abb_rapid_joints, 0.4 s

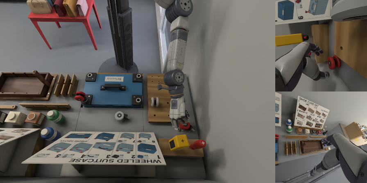R joints 114 10 -87 110 -102 95 -81, 446 68 466, 0 0 -100, 100 0 0, 96, tips 15 -12 123, 21 106 124, 4 106 125, -13 107 122, -28 104 102. L joints -29 55 18 69 2 -22 12, 318 818 67, -11 74 -66, -99 -15 0, 67, tips 15 -6 124, 24 -88 125, 6 -88 125, -10 -40 66, -21 -40 60. Torso joints 820. Base. Camera 618 762 723, -38 -30 -87, -63 78 1
T_ROB_R: MoveAbsJ [113.9,10.3,-86.8,109.7,-101.9,95.1,-81.4], vmax, fine, tool0;
T_ROB_R: g_MoveTo 96.0;
T_ROB_R: Set_thumb [14.9,-12.0,123.1];
T_ROB_R: Set_index [21.1,105.6,124.2];
T_ROB_R: Set_middle [3.9,106.3,125.3];
T_ROB_R: Set_ring [-12.6,106.7,121.6];
T_ROB_R: Set_little [-28.2,104.3,102.2];
T_ROB_L: MoveAbsJ [-28.8,54.9,18.0,68.8,2.4,-21.9,11.7], vmax, fine, tool0;
T_ROB_L: g_MoveTo 66.7;
T_ROB_L: Set_thumb [14.8,-5.9,124.1];
T_ROB_L: Set_index [24.2,-87.6,125.2];
T_ROB_L: Set_middle [6.1,-87.8,125.2];
T_ROB_L: Set_ring [-9.8,-40.3,66.2];
T_ROB_L: Set_little [-21.1,-39.5,59.7];
Set_torso [820.0];
Set_base [0.0,0.0,0.0];

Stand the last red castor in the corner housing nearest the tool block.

T_ROB_R: MoveAbsJ [113.9,10.2,-86.8,109.7,-101.9,95.1,-81.4], vmax, fine, tool0;
T_ROB_L: MoveAbsJ [-26.6,51.8,19.2,65.2,-4.4,-17.4,10.7], vmax, fine, tool0;
T_ROB_L: g_MoveTo 67.1;
T_ROB_L: Set_thumb [14.8,-5.6,124.0];
T_ROB_L: Set_index [24.2,-87.8,125.2];
T_ROB_L: Set_middle [6.1,-87.9,125.2];
T_ROB_L: Set_ring [-9.9,-40.2,65.5];
T_ROB_L: Set_little [-21.8,-39.6,59.3];
Set_base [0.1,-0.2,0.0];
